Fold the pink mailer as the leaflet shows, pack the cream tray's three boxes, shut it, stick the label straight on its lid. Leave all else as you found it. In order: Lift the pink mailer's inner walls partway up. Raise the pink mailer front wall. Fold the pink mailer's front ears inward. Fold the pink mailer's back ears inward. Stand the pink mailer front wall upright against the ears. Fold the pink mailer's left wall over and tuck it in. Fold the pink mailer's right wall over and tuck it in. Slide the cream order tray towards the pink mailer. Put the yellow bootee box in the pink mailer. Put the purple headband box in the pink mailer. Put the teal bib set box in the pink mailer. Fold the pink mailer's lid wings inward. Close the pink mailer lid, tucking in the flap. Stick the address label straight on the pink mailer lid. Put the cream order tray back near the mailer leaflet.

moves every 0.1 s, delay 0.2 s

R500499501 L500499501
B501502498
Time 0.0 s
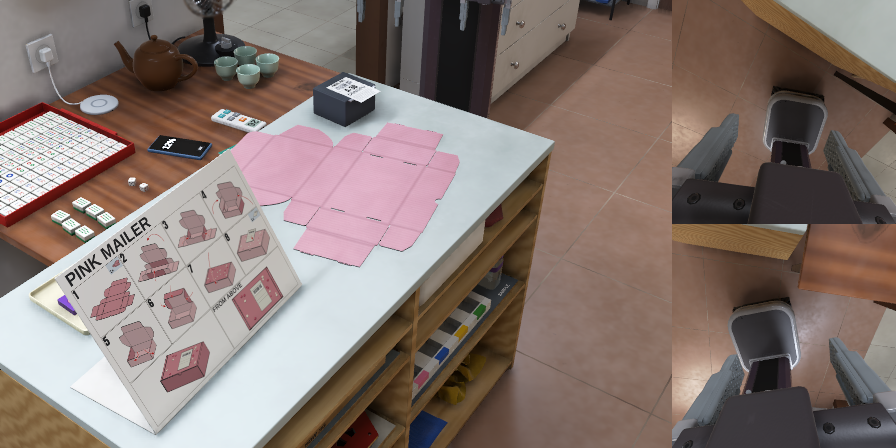C537 R530746804500600501404500529094e531619812 L594730755500600501404500529094e610614789

B503509494
B506518488
B509527482
B512536476
B515543471
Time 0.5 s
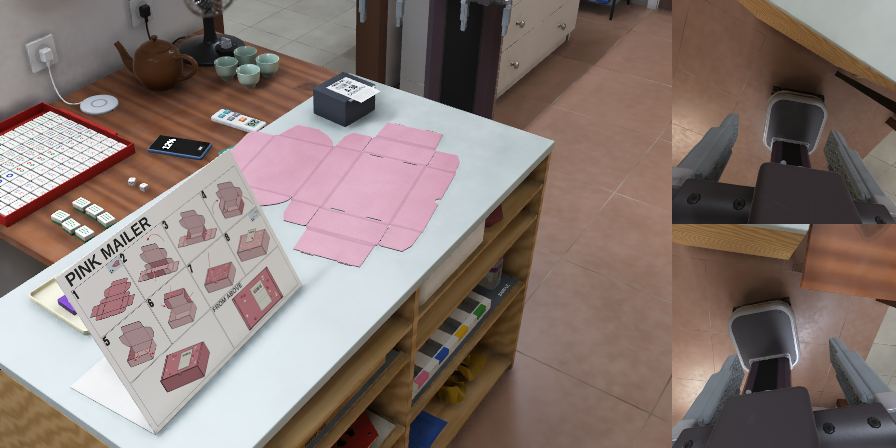C537 R534746802501600501405500533094e536619810 L597730750501600500406500533094e613614784

B518550466
B520555463
B521559459
B523562457
B524565456
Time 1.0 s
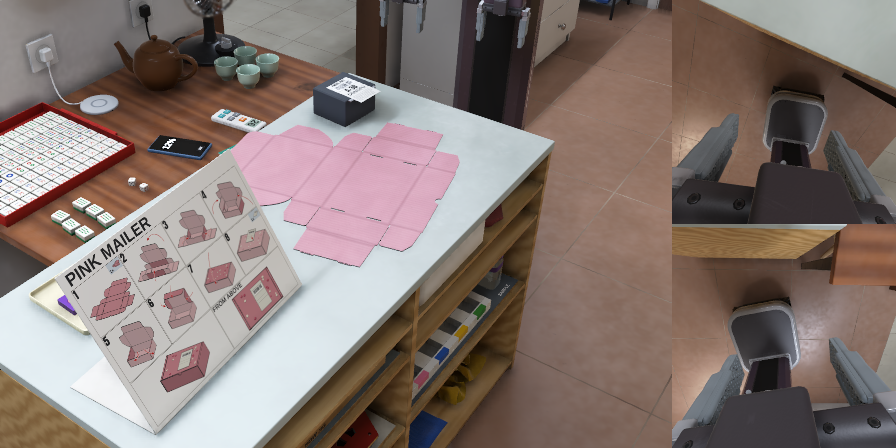C537 R550746791500600501411500545094e551619800 L605730731501600500411500546094e625614764

B524565456
B524565455
B523562457
B521559459
B520555463
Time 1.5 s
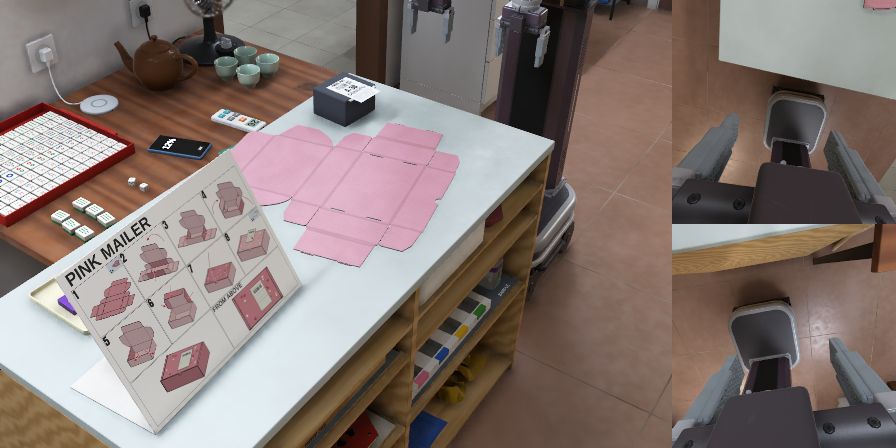C537 R567746774500600501420500559094e570619784 L611730706501600501420500560094e637614736

B518550466
B515544470
B512536475
B510528481
B507519487
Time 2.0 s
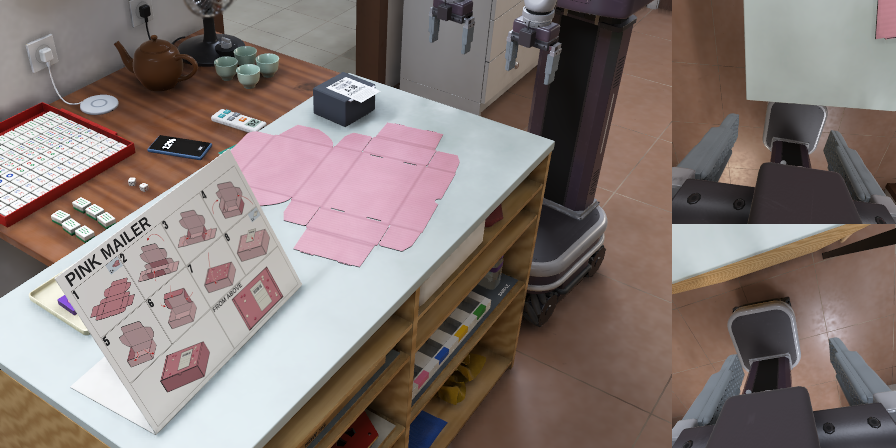C537 R577746762500600501427500568094e581619770 L613730689500600501427500568094e642614715

B503510493
B501504496
B499505493
B497511486
L502500499 B496518478
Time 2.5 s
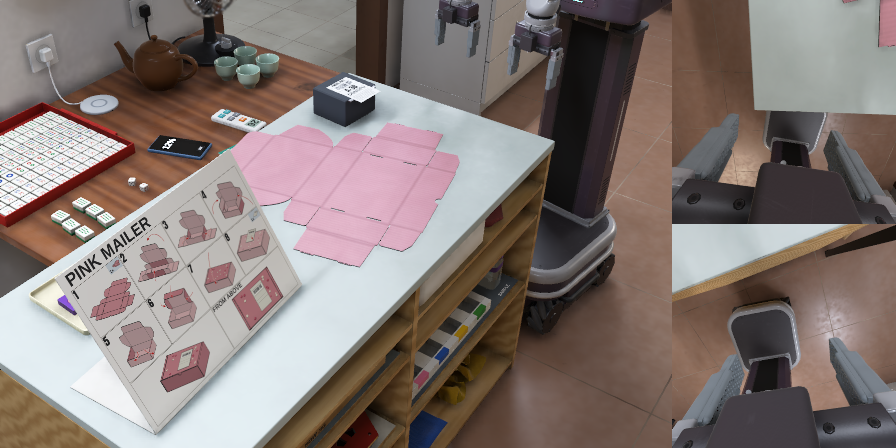C537 R579746761501600501429500570094e584619767 L613730687501600500429500570094e643614710

B496524470
R503499498 B495529462
B494534455
B493539449
B492544443
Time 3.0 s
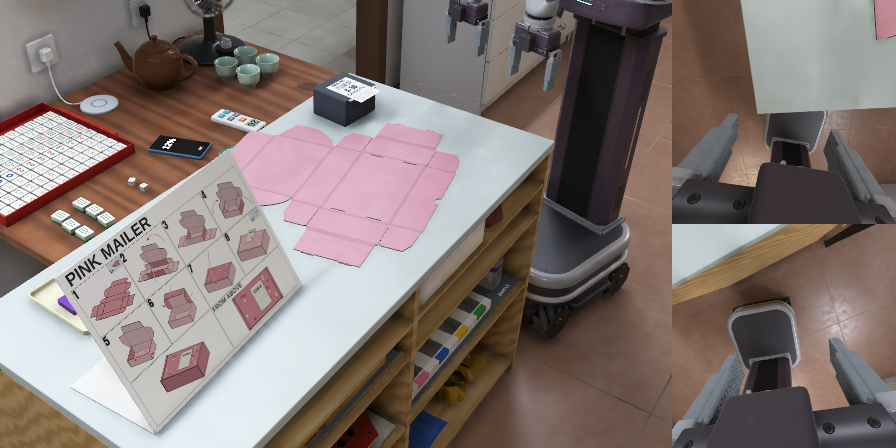C537 R588746763501600501438500578094e594619769 L612730686501600500438500578094e645614705

B492549438
B492553432
B491556428
B491559424
B491561421
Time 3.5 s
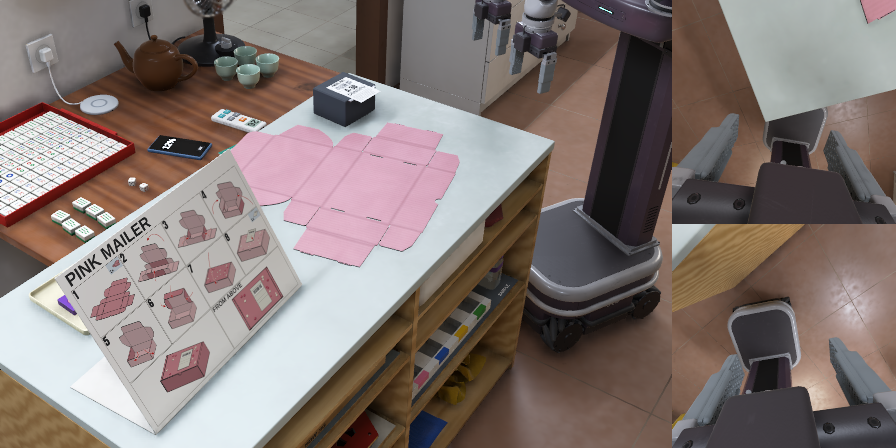C537 R608746764501600500461500592094e613619768 L611730683501600500461500592094e647614694

B491563419
B491564418
B491565416
B491565416
B491564417
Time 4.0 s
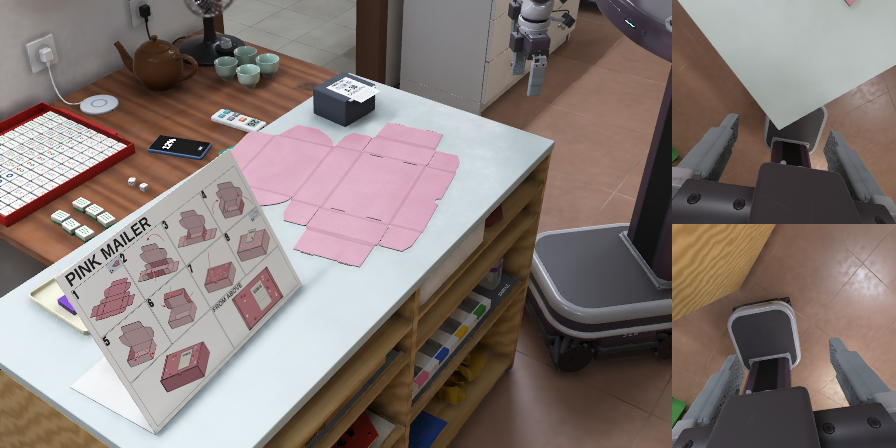C537 R630746759501600500491500600094e636619761 L608730681501600500491500600094e646614680

B491563418
B491562420
B491560423
B491556427
B491553432
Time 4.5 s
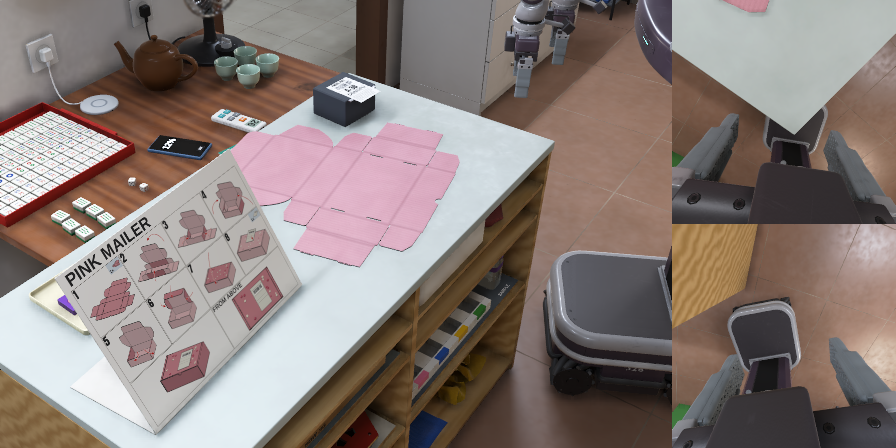C537 R649746747501600500521500598094e655619748 L605730679501600500521500598094e640614667

B492550436
B493545441
B493541446
B494536454
B494531461
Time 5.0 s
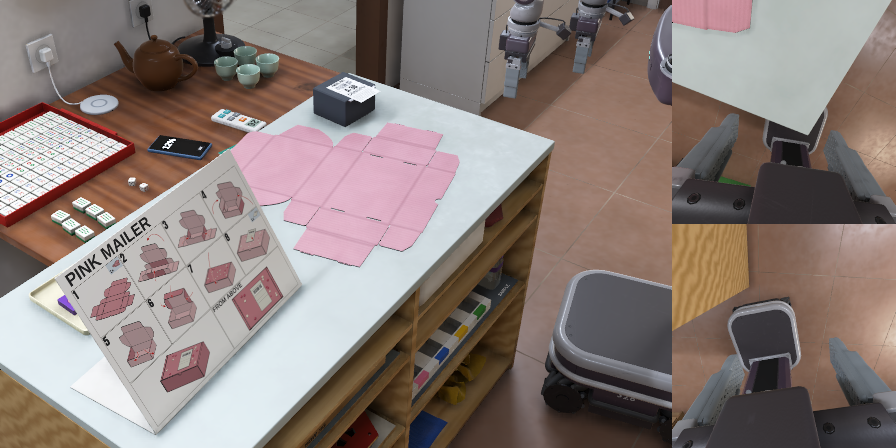C537 R659746736501600500541500591094e667619734 L602730679501600500541500591094e634614659

B495525468
B496519475
B498513482
B499507490
hold
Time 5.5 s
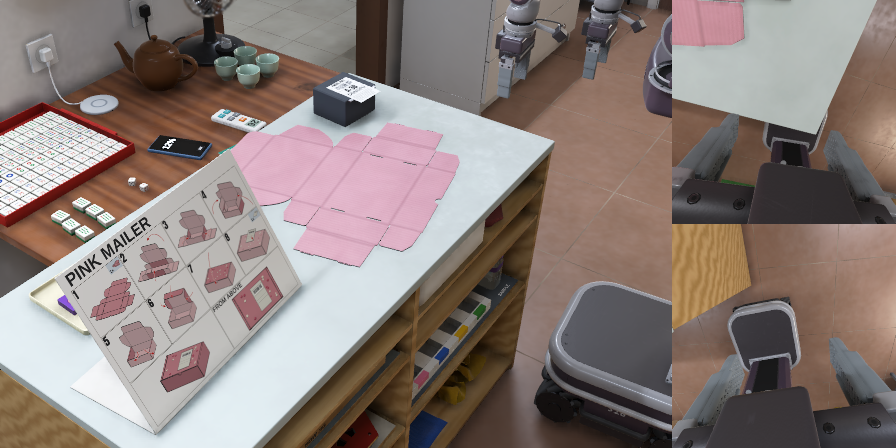C537 R664746729501600500551500586094e672619726 L601730678501600500551500586094e630614655

hold
hold
hold
hold
hold
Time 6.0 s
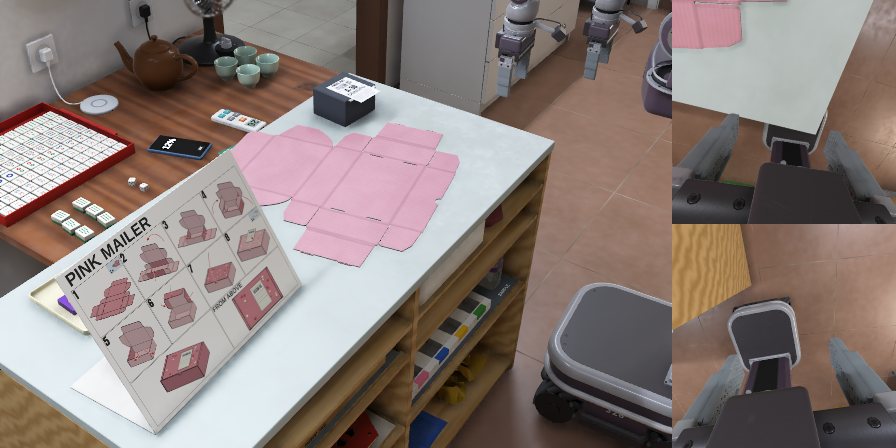C537 R664746729501600499551500586094e672619726 L601730679500600499552500586094e630614655

hold
hold
B500502500
B501507499
B502515498
B504525498
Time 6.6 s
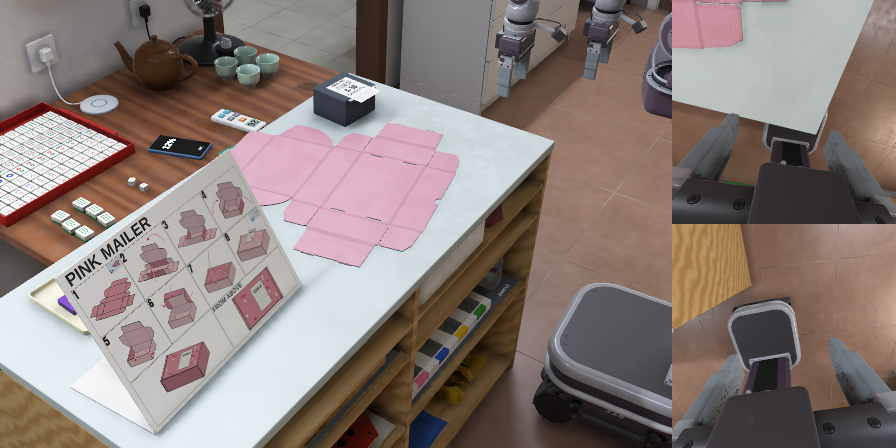C537 R664746728501600499552500586094e671619725 L600730678500600499552501586094e629614654

B505534497
B506541497
B507548496
B508554495
B508559494
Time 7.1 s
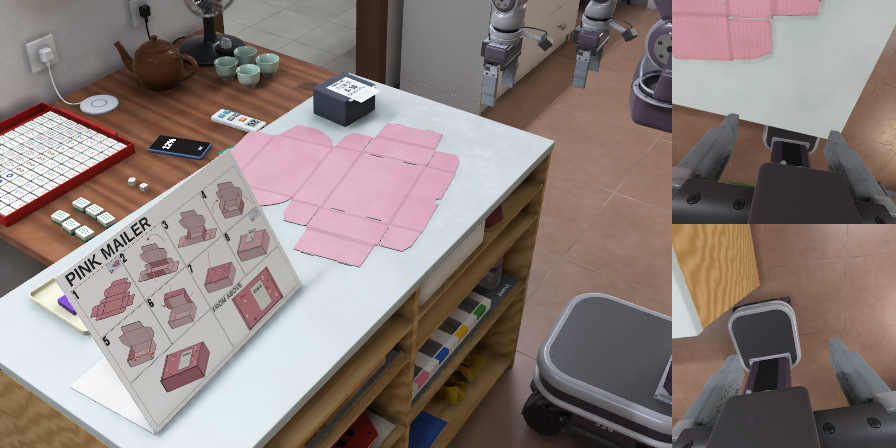C537 R650746712501600499553500585094e660619710 L586730663500600499553500585094e617614640

B509563494
B510566494
B510569494
B510570494
B510569494
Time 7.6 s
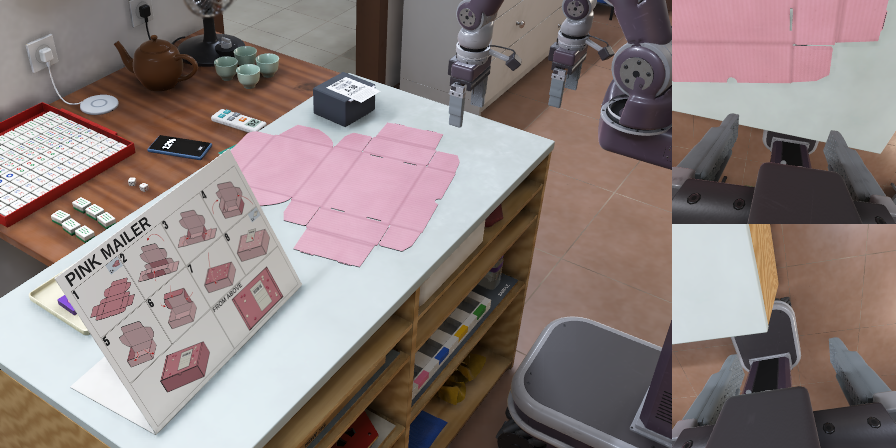C537 R629746686501600499555500584094e639619685 L563730638501600499555500584094e594614616

B510567494
B509564495
B509561495
B508557495
B507550495
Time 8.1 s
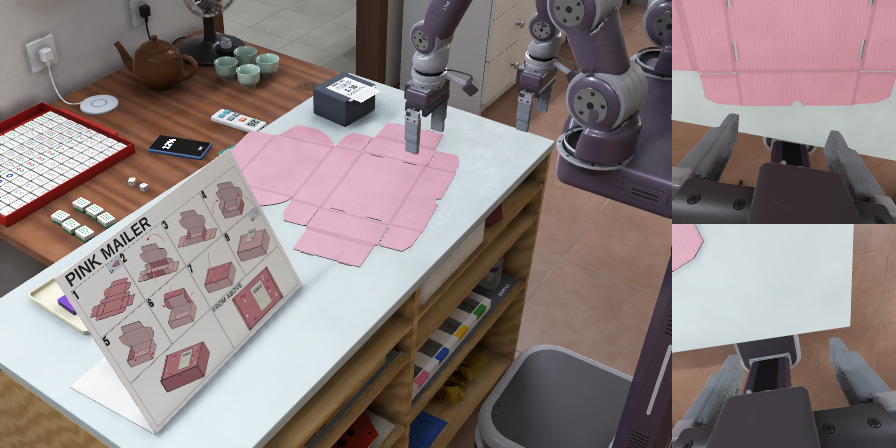C537 R608746662501600500556500583094e616619658 L542730616501600500556500583094e570614590

B506544496
B506536497
B505529497
B503520498
B501511499
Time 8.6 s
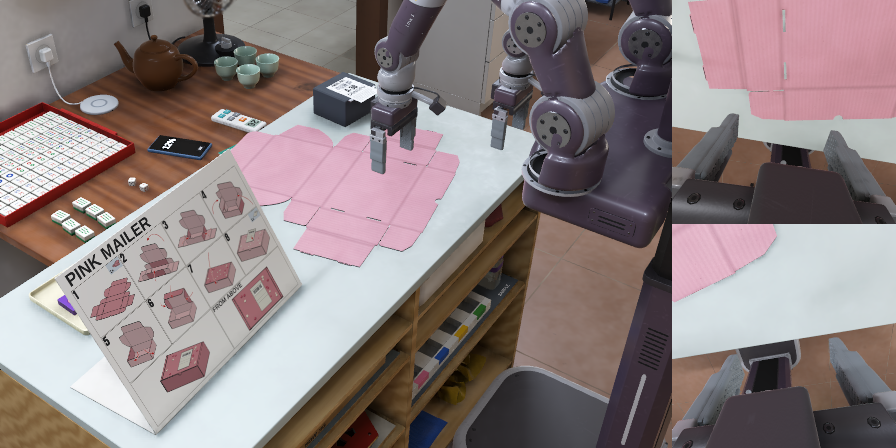C537 R594746646501600500557500582094e602619643 L527730600501600500558500582094e555614575

hold
hold
hold
hold
hold
